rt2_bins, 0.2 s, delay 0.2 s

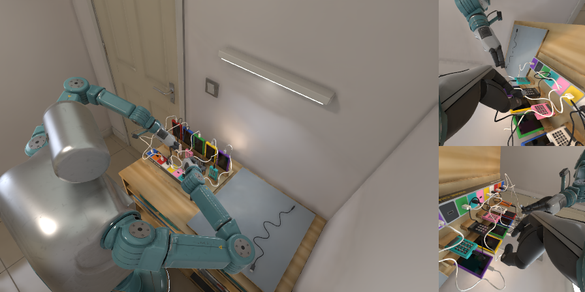R 499 -78 1029, 85 1 -52, -2 100 0, 11, tips 18 28 106, 18 66 108, 6 43 74. L 494 78 1037, 54 1 -84, -1 100 1, 3, tips 16 -34 124, 16 -58 126, 6 -45 63. Base. Camera -15 -521 1843, 58 39 -71, 63 -77 9

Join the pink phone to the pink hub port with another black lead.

0 126 127 116 128 117 128 225 128 128 128 128 128 128 128 128 128 120 125 111 129 102 128 255 128 128 128 128 128 128 128 128 128 128 128 128
